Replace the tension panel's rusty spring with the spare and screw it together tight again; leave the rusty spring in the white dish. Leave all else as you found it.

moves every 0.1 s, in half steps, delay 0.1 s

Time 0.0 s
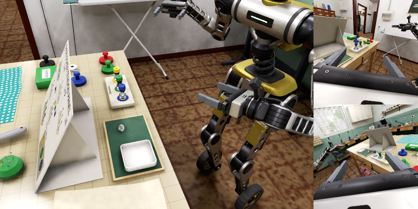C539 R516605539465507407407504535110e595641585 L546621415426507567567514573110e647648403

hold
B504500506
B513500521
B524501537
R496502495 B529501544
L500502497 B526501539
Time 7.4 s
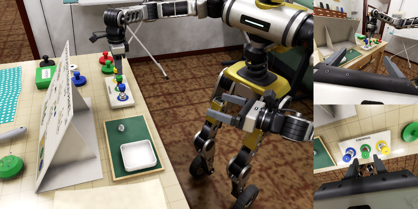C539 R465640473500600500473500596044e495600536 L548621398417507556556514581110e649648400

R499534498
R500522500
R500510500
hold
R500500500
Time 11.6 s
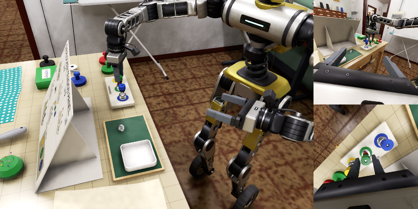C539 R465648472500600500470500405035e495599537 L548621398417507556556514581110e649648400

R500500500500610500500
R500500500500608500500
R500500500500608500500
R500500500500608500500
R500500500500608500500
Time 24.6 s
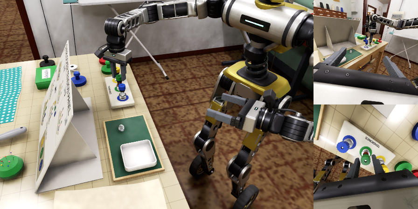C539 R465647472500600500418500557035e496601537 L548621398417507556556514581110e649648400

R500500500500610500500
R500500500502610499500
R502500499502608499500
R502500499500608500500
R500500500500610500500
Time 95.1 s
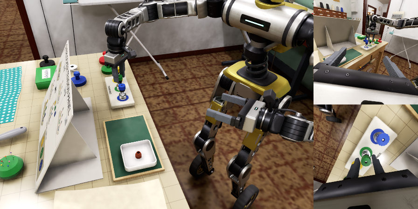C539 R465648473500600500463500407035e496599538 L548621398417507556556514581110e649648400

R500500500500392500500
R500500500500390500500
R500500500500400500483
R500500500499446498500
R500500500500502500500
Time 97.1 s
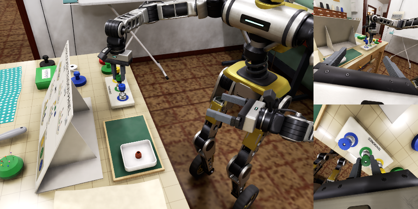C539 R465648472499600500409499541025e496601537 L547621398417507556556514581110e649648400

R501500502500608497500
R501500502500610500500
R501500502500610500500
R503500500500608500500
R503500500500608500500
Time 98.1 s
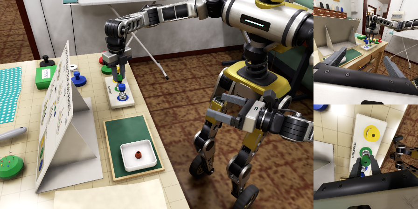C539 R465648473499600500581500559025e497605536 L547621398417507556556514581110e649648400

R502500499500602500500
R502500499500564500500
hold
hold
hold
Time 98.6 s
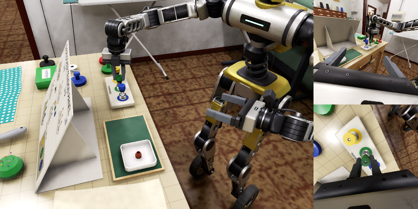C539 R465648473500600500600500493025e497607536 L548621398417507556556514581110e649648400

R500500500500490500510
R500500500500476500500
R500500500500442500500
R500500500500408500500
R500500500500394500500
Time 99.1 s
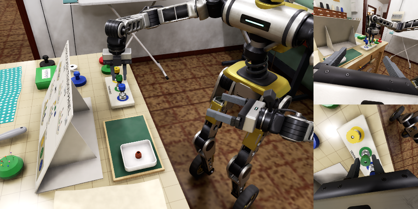C539 R465648473500600500599500517035e497607536 L548621398417507556556514581110e649648400

R500500500500392500500
R498498501500392500500
R498500501500392500500
R500500500500390500500
R500500500500390500500
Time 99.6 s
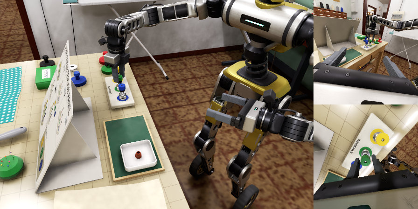C539 R465648473500600500537500593035e496604536 L548621398417507556556514581110e649648400

R500500500497392500500
R500500500499392498500
R500500500500390500500
R502500499498390501500
R500500500498392501500
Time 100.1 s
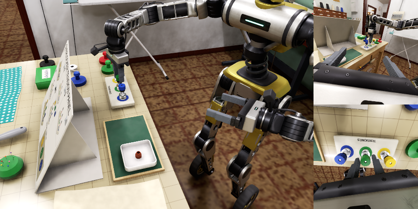C539 R465648473500600500438500578035e496602537 L548621398417507556556514581110e649648400

R500498500500392500500
R500500500500390500500
R500500500500390500500
R498500501500392500500
R500500500500392500500
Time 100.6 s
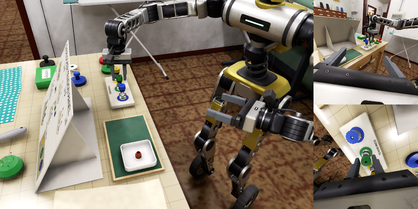C539 R465648473500600500401500486035e496601537 L548621398417507556556514581110e649648400

R500500500500390500500
R500500500500390500500
R500500500499392498500
R500500500499392498500
R500500500498390501500
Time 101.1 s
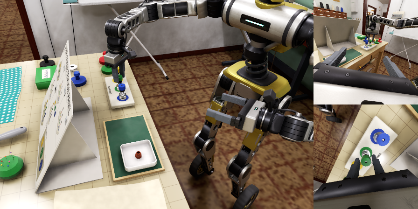C539 R465648473500600500462500407035e495599537 L548621398417507556556514581110e649648400

R500500500498390501500
R500500500500392500500
R500500500500400500483
R500500500500446500500
R500500500500502500500
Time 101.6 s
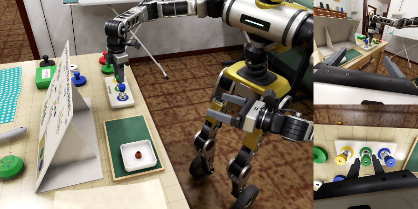C539 R465648473500600500559500419027e495598538 L548621398417507556556514581110e649648400

R500500500500554500500
R500500500500592500500
R500500500502608499490
R500500500502608499500
R500500500500608500500
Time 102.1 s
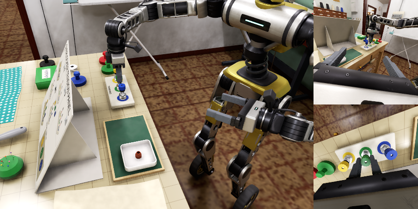C539 R465648473500600500509500400026e495599538 L548621398417507556556514581110e649648400

R500500500500610500500
R500500500502610499500
R501500502502608499500
R501500502500608500500
R501500502502610499500e499498498
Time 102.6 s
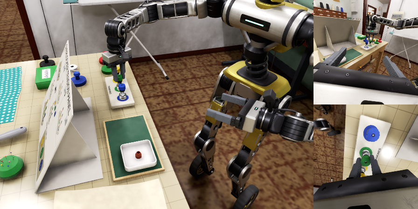C539 R465648472500600500419500441026e496601537 L548621398417507556556514581110e649648400

R501500502502610499500
R501500502500610500500
R501500502500608500500
R501500502502608499500
R501500502502610499500
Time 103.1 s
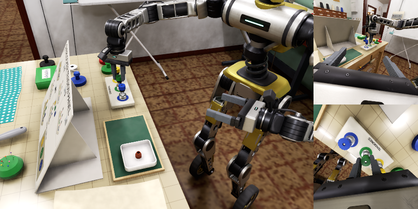C539 R465648472500600499405500531026e496601537 L547621398417507556556514581110e649648400

R501500502502610499500
R501500502500608500500
R501500502500608500500
R501500502502610499500
R501500502502610499500
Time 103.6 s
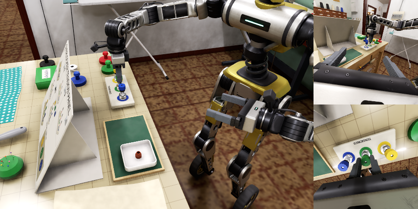C539 R465648473500600500489500599025e496603537 L548621398417507556556514581110e649648400

R501500502500610500500
R501500502500610500500
R500500500500608500500
R500500500500608500500
R500500500500610500500
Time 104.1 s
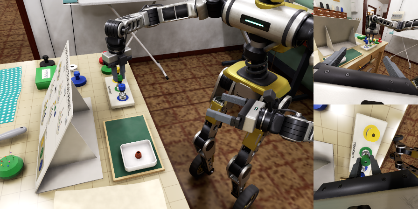C539 R465649473500600500581500559025e497605536 L548621398417507556556514581110e649648400

R500500500502602499500
R500500500502562499500
R500500500500522500500
hold
hold
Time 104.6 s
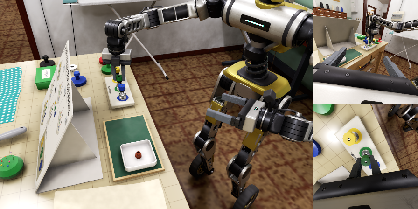C539 R465649473500600500600500494025e497607536 L548621398417507556556514581110e649648400

R500500500500490500510
R500500500500476500500
R500500500500444500500
R500500500500414500500
R500500500500402500500
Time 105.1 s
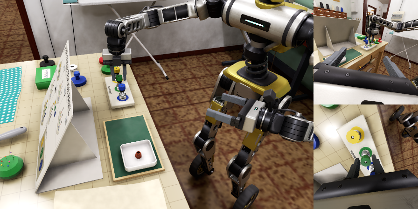C539 R465649473500600500599500516035e497607536 L548621398417507556556514581110e649648400

R500500500499400498500
R500500500499398498500
R500500500500398500500
R500498500498400501500
R500500500498400501500
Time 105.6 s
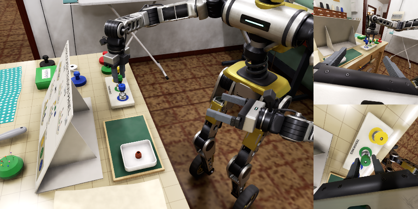C539 R465649473500600500552500585035e496605536 L548621398417507556556514581110e649648400

R500500500500398500500
R500500500500398500500
R500500500500398500500
R500500500498400501500
R500500500498400501500
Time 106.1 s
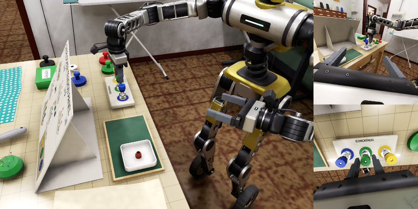C539 R465649473500600500451500587035e496603537 L548621398417507556556514581110e649648400

R500500500500398500500
R500500500500398500500
R500500500500400500500
R500500500500400500500
R500500500500406500483
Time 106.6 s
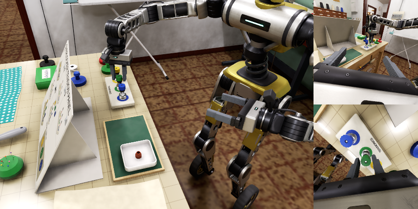C539 R465649473500600500402500519035e496601537 L548621398417507556556514581110e649648400

hold
R501500502500504500500
R501500502500552500500
R501500502500588500500
R501500502500602500500
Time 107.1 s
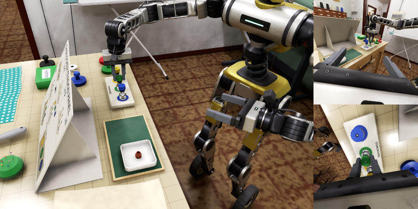C539 R465649473500600500401500485026e496601537 L548621398417507556556514581110e649648400

R501500502500604500500
R501500502500606500500
R501500502500606500500
R501500502500604500500
R501500502500604500500
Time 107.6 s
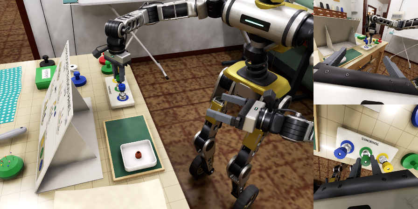C539 R465649473500600500433500574026e496603537 L548621398417507556556514581110e649648400

R501500502502606499500
R501500502500604497500
R500500500500594500500e500500500
R500500500500584500490
R500500500500582500500
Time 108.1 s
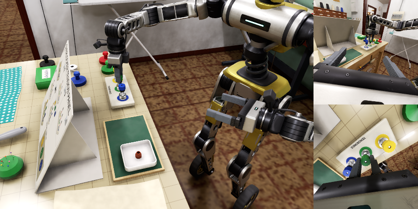C539 R465649473500600500521500598025e496604537 L548621398417507556556514581110e649648400

R500500500500580500500
R500500500500580500500
R498500501502578499500
R498500501502550499500
R501500502500520500490
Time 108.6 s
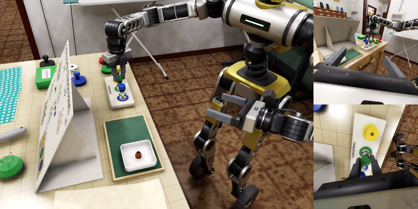C539 R465649472500600500581500558027e497605536 L548621398417507556556514581110e649648400

hold
hold
hold
hold
R500500500500538500500
R500500500500568500500
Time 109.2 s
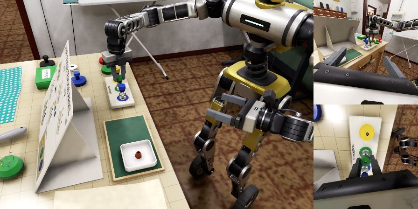C539 R465649473500600500587500549027e497605536 L548621398417507556556514581110e649648400

R500500500500550500500
hold
hold
hold
R500500500500500500520
hold
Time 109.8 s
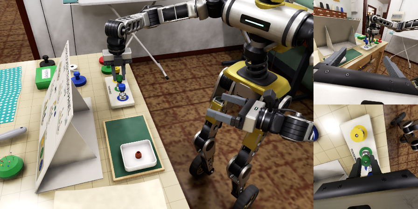C539 R465649473500600500598500521026e497606536 L548621398417507556556514581110e649648400

hold
hold
R500488500
R500466500
R503452500500498503524
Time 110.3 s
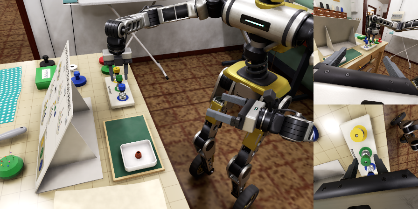C539 R465648473500600500598500521046e497606536 L548621398417507556556514581110e649648400

R508454504499494508500
R510460507496488515500
R514468509495482521500
R517470510495478524500
R517470510495478524500
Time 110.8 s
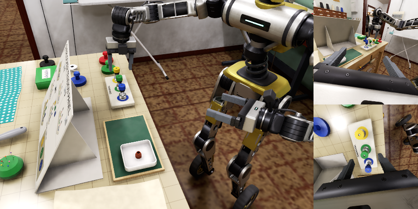C539 R467636474489599497595512530070e497602541 L548621398417507556556514581110e649648400

R517470510495480524500
R519472509495480524500
R519470509495478524500
R519468509495478524500
R518470507495480524500
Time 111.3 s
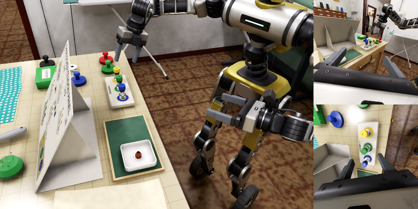C539 R472628476467594488581535547070e499599551 L548621398417507556556514581110e649648400

R518470507494480522500
R515474507494482519500
R512480506496486515500
R507488502499492508500
R503496500
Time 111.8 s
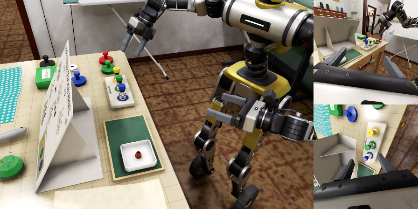C539 R477620478452585476563552558070e503595560 L548621398417507556556514581110e649648400

hold
R500500500500500500500
hold
hold
hold
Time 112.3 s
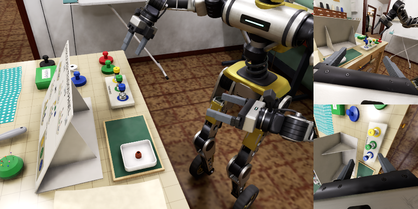C539 R477620478451584476562553558070e503595561 L548621398417507556556514581110e649648400

hold
hold
hold
hold
hold
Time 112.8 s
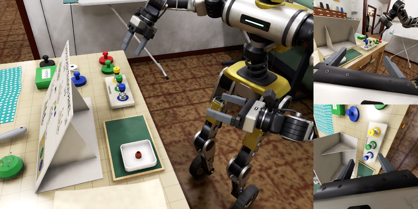C539 R477620478451584476562553558070e503595561 L548621398417507556556514581110e649648400

done
